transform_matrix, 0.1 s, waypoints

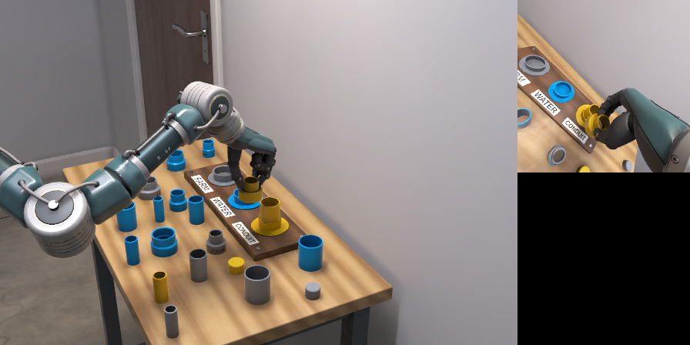R 572 -430 148, 0 0 -100, 100 1 0, 25, tips 15 26 124, 24 64 125, 7 67 126, -10 43 56, -22 42 51. Base. Camera -139 -1386 796, 54 70 -47, 79 -61 -1
matrix: -0.007 1.000 -0.004 0.572 1.000 0.007 0.005 -0.430 0.005 -0.004 -1.000 0.148; gripper: 0.025; thumb: 0.015 0.026 0.124; index: 0.024 0.064 0.125; middle: 0.007 0.067 0.126; ring: -0.010 0.043 0.056; little: -0.022 0.042 0.051
base: 0.000 0.000 0.000

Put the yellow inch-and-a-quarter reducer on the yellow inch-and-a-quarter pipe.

matrix: 0.000 1.000 0.000 0.622 1.000 0.000 0.001 -0.429 0.001 0.000 -1.000 0.138; gripper: 0.010; thumb: 0.016 0.038 0.121; index: 0.023 0.060 0.124; middle: 0.006 0.059 0.123; little: -0.021 0.041 0.052
